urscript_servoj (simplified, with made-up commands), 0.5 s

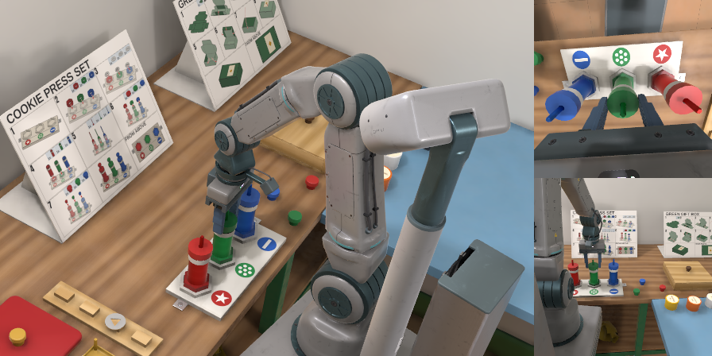R joints -5 8 -16 136 3 37 157, 382 -56 125, 0 0 -100, -17 99 0, 48. Torso joints 531. Base. Camera -344 1019 1367, 39 -65 -65, -78 -61 13
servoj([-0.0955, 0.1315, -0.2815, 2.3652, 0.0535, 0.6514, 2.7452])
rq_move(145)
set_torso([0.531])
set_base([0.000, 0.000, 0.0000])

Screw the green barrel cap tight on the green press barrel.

servoj([-0.0951, 0.1349, -0.2812, 2.3685, 0.0554, 0.6444, 2.7444])
rq_move(121)
set_base([0.000, 0.000, -0.0001])
